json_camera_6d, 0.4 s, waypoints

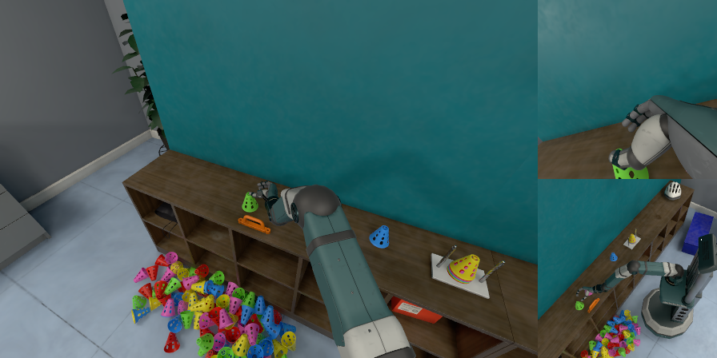R -55 46 1041, -74 -4 67, 58 -52 62, 46, tips 15 17 125, 21 77 125, 5 78 126. Base. Camera 834, 0 -76 -65
{"arm": {"position": [-0.055, 0.046, 1.041], "rotation": [-0.325, -0.852, -0.410, 0.584, -0.522, 0.621], "gripper": 0.046, "thumb": [0.015, 0.017, 0.125], "index": [0.021, 0.077, 0.125], "middle": [0.005, 0.078, 0.126]}, "base": [0.000, 0.000, 0.000]}

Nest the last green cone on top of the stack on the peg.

{"arm": {"position": [-0.076, 0.062, 1.073], "rotation": [-0.325, -0.848, -0.419, 0.569, -0.529, 0.629], "gripper": 0.045, "thumb": [0.015, 0.016, 0.125], "index": [0.021, 0.077, 0.125], "middle": [0.005, 0.078, 0.126]}, "base": [0.000, 0.000, 0.000]}
